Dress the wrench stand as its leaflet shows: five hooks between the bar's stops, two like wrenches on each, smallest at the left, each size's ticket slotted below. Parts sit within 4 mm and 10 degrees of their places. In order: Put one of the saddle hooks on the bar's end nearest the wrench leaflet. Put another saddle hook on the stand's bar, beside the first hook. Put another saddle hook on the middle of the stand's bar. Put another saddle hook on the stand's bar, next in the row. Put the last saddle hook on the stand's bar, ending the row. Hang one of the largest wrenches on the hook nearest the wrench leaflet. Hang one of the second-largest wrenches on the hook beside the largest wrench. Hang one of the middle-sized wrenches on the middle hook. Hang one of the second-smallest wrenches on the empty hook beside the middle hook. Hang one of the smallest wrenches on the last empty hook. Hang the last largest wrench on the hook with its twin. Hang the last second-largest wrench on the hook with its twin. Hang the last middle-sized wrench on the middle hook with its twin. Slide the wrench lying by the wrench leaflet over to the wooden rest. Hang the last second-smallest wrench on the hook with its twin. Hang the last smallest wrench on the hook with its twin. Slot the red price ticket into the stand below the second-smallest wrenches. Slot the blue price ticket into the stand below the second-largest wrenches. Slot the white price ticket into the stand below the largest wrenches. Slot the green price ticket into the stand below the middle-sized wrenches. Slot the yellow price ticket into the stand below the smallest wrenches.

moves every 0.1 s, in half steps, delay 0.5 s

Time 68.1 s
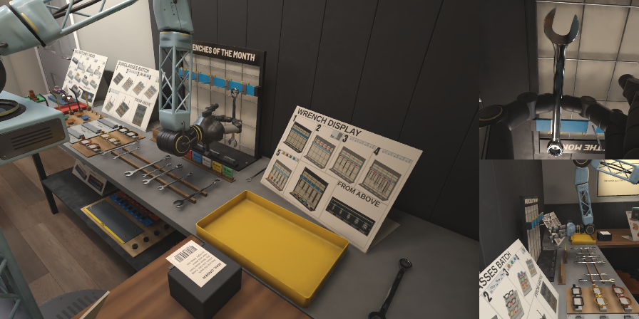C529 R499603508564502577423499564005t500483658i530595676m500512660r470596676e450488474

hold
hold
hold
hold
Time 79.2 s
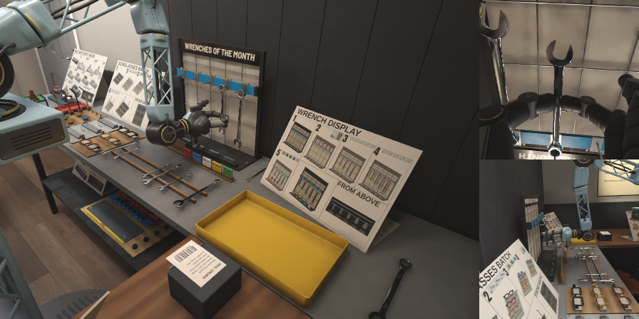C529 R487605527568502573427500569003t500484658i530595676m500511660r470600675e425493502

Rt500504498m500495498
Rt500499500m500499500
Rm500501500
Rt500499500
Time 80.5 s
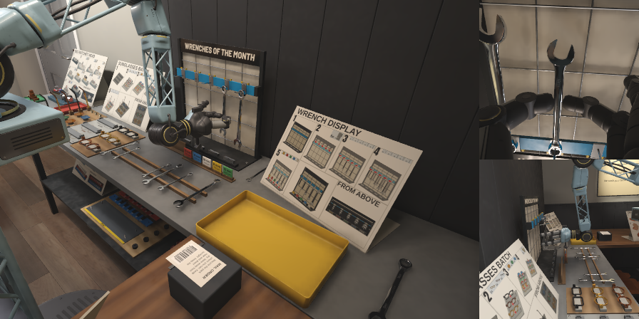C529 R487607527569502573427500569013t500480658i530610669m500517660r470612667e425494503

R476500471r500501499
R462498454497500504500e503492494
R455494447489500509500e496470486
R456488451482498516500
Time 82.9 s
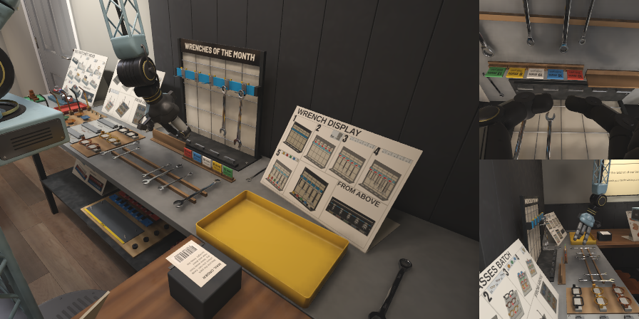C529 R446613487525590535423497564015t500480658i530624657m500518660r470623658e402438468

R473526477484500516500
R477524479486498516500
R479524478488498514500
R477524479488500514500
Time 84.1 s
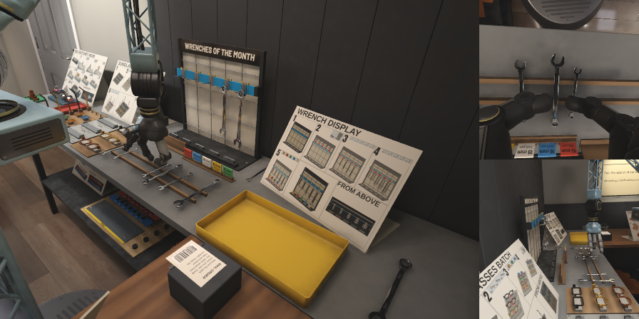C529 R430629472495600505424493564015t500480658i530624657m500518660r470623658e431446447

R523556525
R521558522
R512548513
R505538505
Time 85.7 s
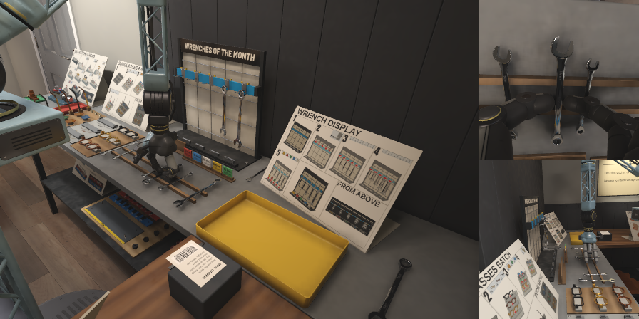C529 R435645476495600505424493564007t500483658i530624657m500514660r470623658e435460466

Ri500493506r500496503
Rt500503499i500493506m500495498r500495504
Rt500503499i500494504m500494498r500496504
Ri500493505r500492506
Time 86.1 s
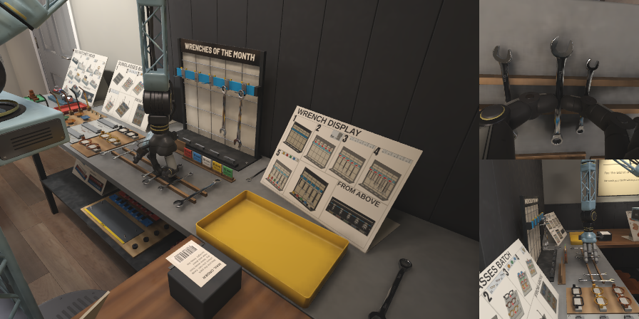C529 R435644477495600505424493564003t500486659i530624657m500512661r470623658e435460466

R500500500i500492506m500493497r500493505
R500482500i500492505r500496503
R500456500t500504498i500492505m500493496r500502499
R505434507503500496500t500505498i500494504m500492496r500502498
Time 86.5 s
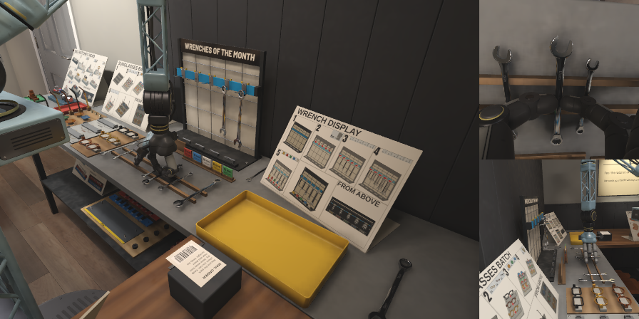C529 R435644477495600505424493564002t500486657i530617663m500511660r470619662e435460466

R510424519511500491500t500505497i500492504m500492495r500500499
R509438527513500488500r500497502
R509460527513500488500i500495503r500492505e429464529
R511472527513502488500i500495502r500492505e433478545
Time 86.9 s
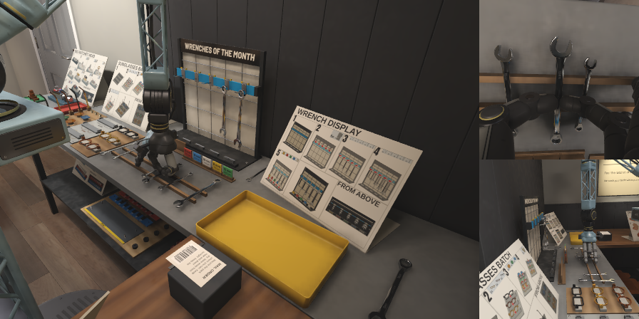C529 R435640477495600505424493564001t500486658i530607670m500511660r470610669e436457460

R511474527513500488500r500496502e437482542
R514468531514500484500m500491495r500497501e432480539
R517460538520502479500e430480533
R520452546523502477500r500496502e429480529
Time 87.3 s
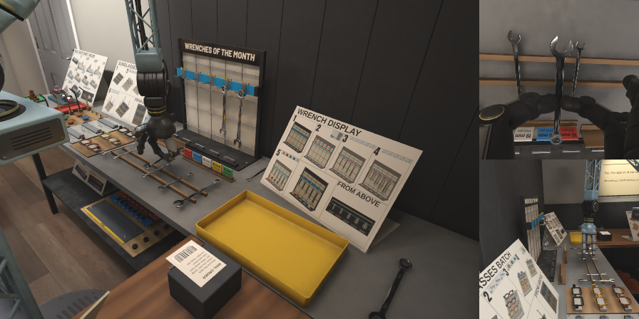C529 R437628481503599513423494564001t500486658i530600674m500511660r470607670e424445458

R524448551525502473500r500495502e427484531
R525448553527500472500e431490533
R523450554529500472500e442498535
R523454552529502472500i500499501r500498501e454506538
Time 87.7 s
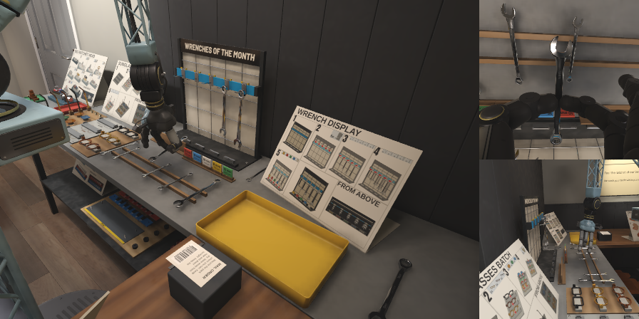C529 R440621488513596524423495564001t500486658i530595676m500511660r470601674e411441465

R520462548529502470500e467516542
R520468548529502472500e480526547
R522474546529502472500e493538555
R520482544529502472500e504550562
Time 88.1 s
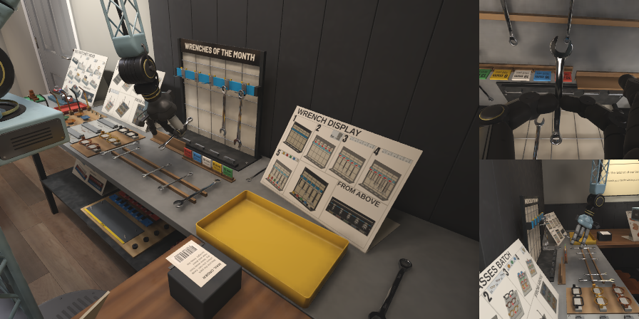C529 R446610500530586541423497564001t500486658i530595676m500511660r470596676e398438471

R517490538531502472500e509564571
R514494533531500472500e505580586
R512498531531500474500e509592590
R512504533531500474500e518602584
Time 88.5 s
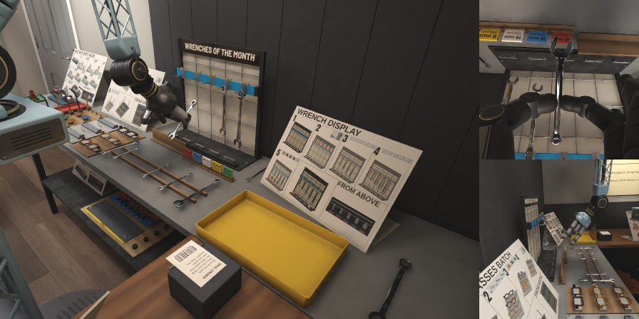C529 R451602510546569556424499565001t500486658i530594677m500510660r470595676e393442479

R514508531531500474500e527608575
R514508531531500472500e531612569
R514508531533502474500
R516508532531502476500
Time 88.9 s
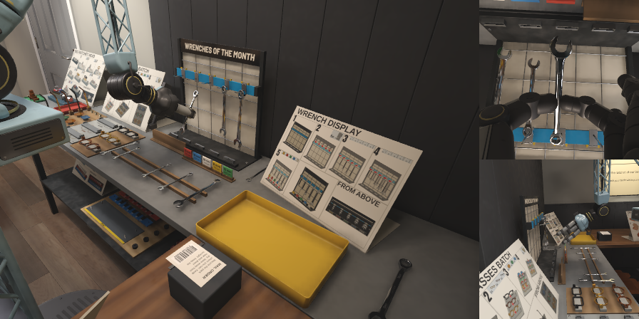C529 R455599518558546567424500565001t500486658i530594677m500510660r470594676e394456494

R521508536524500481500
R520506534516500486500
R511504521
R503504506
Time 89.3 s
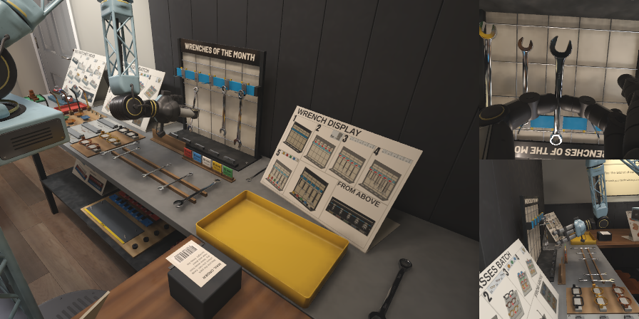C529 R458600524565520574425500566001t500486658i530594677m500510660r470594676e400476507

hold
hold
R502482502502500500500
R504466503504500500500
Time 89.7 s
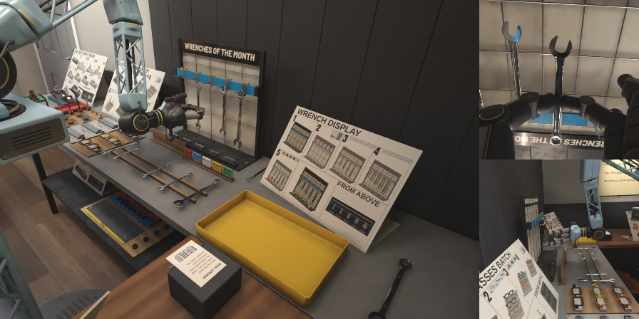C529 R462600531566504575425500566001t500486658i530594677m500510660r470594676e402488512

R512472513
R521494524
R526506533
R528508535
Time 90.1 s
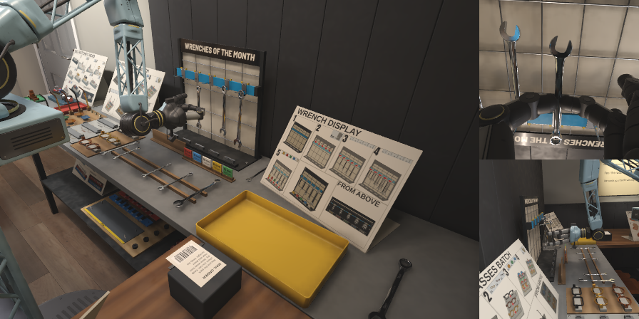C529 R462599531566503575425500566001t500486658i530594677m500510660r470594676e402487512

R526506533
R526508529
R516508518
R505506507
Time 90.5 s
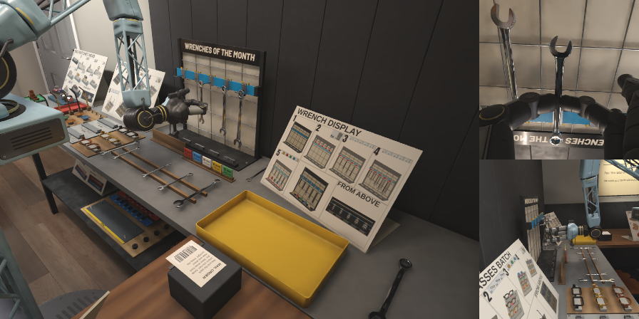C529 R466597535566502575425499566001t500486658i530594677m500510660r470594676e402484511

R498504500
hold
hold
hold
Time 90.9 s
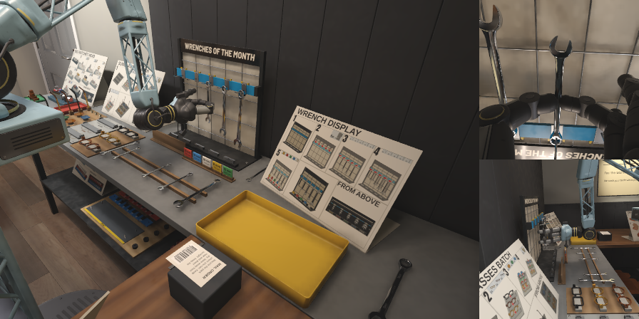C529 R471598541566502575425499566001t500486658i530594677m500510660r470594676e403485511

Rt500502499m500496498
Rt500499500m500499500
Rm500501500
Rt500499500
Rt500499500m500502500
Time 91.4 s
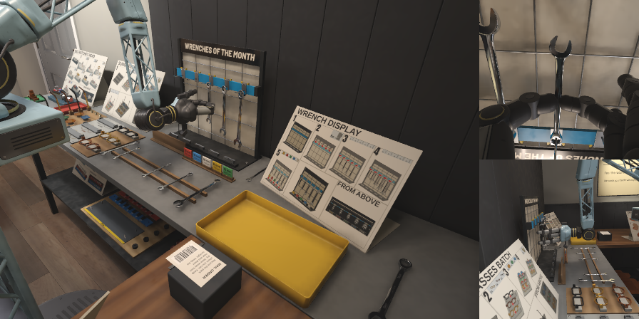C529 R471599541566502575425499566001t500486658i530594677m500510660r470594676e403486511

Rt500497500i500507497m500504500r500507497
Rt500495500i500517491m500506500r500517491
Rt500496500i500519489r500522486
Rt500498500i500516489r500519487
Ri500514490r500513490
Ri500511492r500508494
Ri500507494r500505496
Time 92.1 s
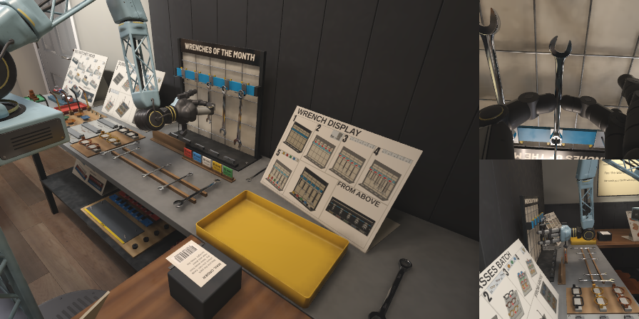C529 R471599541566502575425499566006t500483658i530598675m500513660r470598675e403486511

R493500489
R476500471i500503497
R464498452496500502500e501492494
R460498440489500509500
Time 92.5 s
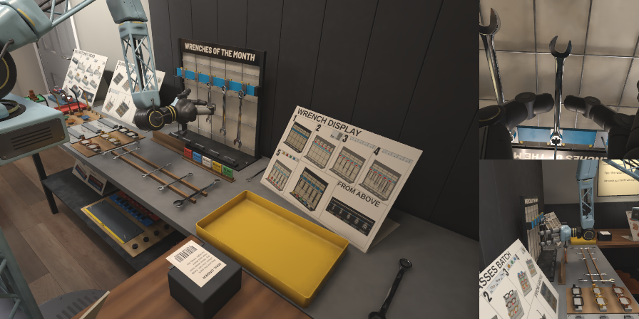C529 R471599541566502575425499566013t500481658i530620661m500517660r470621660e403486511

R468496439482500516500
R479494446476498521500
R484494452473498524500
R488494451471500526500r500501499
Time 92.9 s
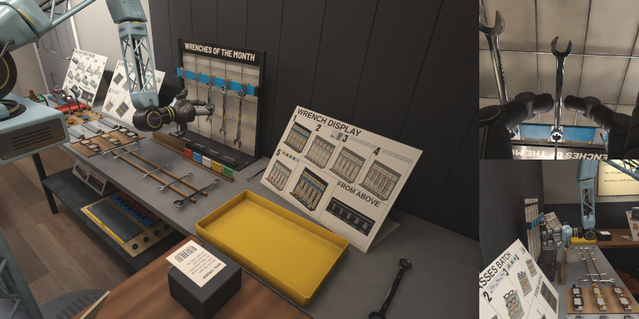C529 R468599537566503575425499566013t500481658i530621660m500517660r470624658e402485511

R486494451471500526500
R486496453471500526500
R488500451469500526500
R488502451469498528500
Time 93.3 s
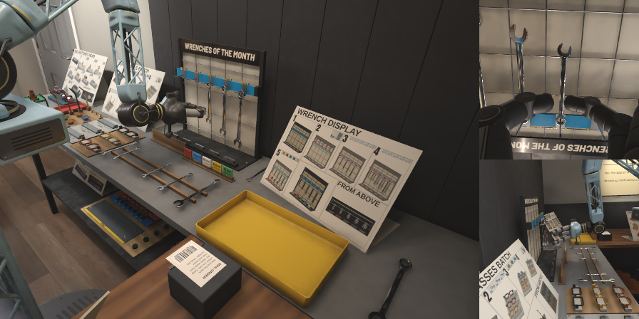C529 R462598526564521574425499566013t500481658i530623659m500517660r470624658e400472504

R488506449471498528500
R489512447471500528500
R487518441471500528500
R484524437471498528500
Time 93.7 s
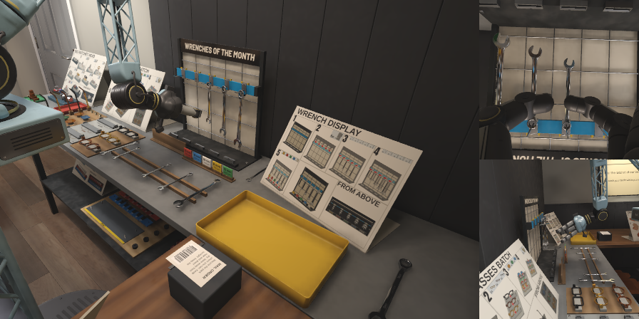C529 R458598515558546567425499566013t500481658i530623659m500517660r470623658e395454491

R486530435471498528500
R488536437471500530500
R490540435473500529500
R490542435475500527500
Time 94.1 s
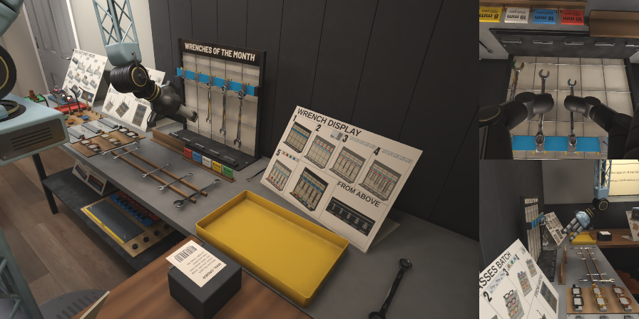C529 R455601504546568556424498565013t500481658i530623659m500517660r470623658e395441477

R490542437475500525500
R489538447479498523500
R490536453481498523500e556510467
R493532457482500520500
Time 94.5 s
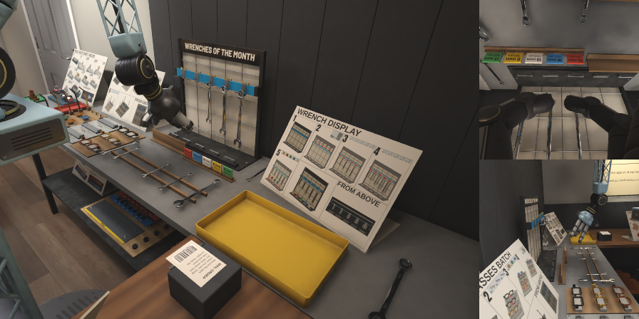C529 R451608490531586542425495565013t500481658i530623659m500517660r470623658e401438467

R494528465486500516500
R492524469490500513500
R494522470490500513500e545512470
R495522472489500511500e529516492
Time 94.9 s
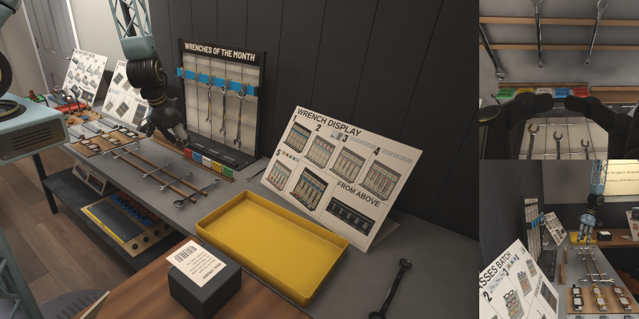C529 R448617478515595528425493566013t500481658i530623659m500517660r470623658e412439460

R494524470489500511500e513520525
R492528465488500514500e501530554
R492526465486500516500e496532565
R493518477e495524545
